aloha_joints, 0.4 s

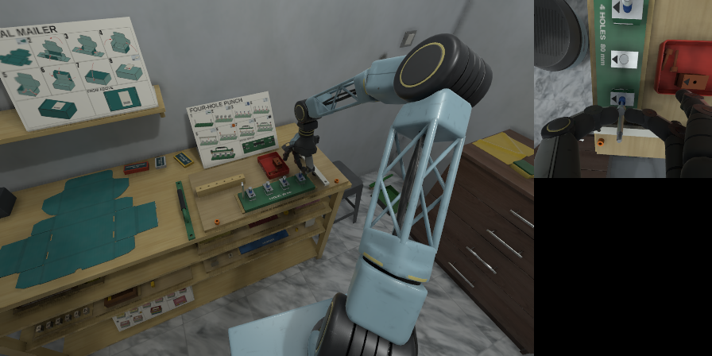R joints 42 45 41 97 -35 53 5, 726 -159 912, -4 2 -100, 99 15 -3, 7, tips 0 -18 158, 30 95 176, 0 12 160, -30 97 176. Torso joints 483. Camera 18 183 1636, 68 -18 -71, -25 -97 0
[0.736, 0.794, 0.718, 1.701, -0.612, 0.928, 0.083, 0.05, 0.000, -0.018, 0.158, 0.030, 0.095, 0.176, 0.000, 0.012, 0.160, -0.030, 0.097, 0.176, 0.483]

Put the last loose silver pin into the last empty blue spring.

[0.729, 0.805, 0.706, 1.705, -0.621, 0.911, 0.089, 0.00, 0.000, -0.013, 0.156, 0.030, 0.095, 0.176, 0.000, 0.003, 0.156, -0.030, 0.096, 0.176, 0.483]
